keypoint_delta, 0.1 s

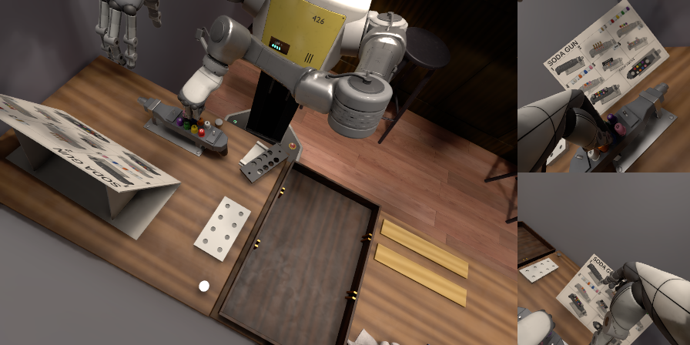R -151 391 450, 0 100 0, -35 0 -94, 104, tips 9 -10 133, 25 112 135, 7 113 135, -11 113 131. L -68 640 478, -2 100 -1, 59 2 81, 0, tips 17 -41 136, 19 -52 135, 7 -47 74, -11 -44 66. Base. Camera 766, 17 89 42, 98 -19 0

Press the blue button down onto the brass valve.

R499501498500499500500500500t500500500 L497496499505500502505501502t501495499i500497501m500500501r500500501 B500500500
